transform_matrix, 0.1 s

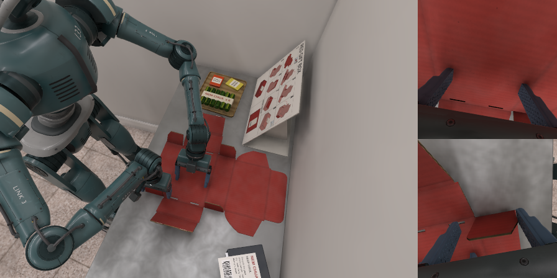R 356 -123 794, -1 -1 -100, -100 -3 1, 85. L 458 -32 767, 1 -35 -94, 100 2 0, 100. Base. Camera 595 -441 1658, -12 56 -82, 96 27 5
right matrix: 0.026 -1.000 -0.007 0.356 -1.000 -0.026 -0.007 -0.123 0.007 0.007 -1.000 0.794; gripper: 0.085
left matrix: -0.020 1.000 0.008 0.458 0.937 0.022 -0.349 -0.032 -0.349 0.001 -0.937 0.767; gripper: 0.100
base: 0.000 0.000 0.000

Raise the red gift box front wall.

right matrix: 0.025 -1.000 -0.004 0.370 -1.000 -0.025 -0.006 -0.123 0.006 0.004 -1.000 0.804; gripper: 0.084
left matrix: -0.021 1.000 0.012 0.457 0.939 0.024 -0.343 -0.032 -0.344 0.004 -0.939 0.753
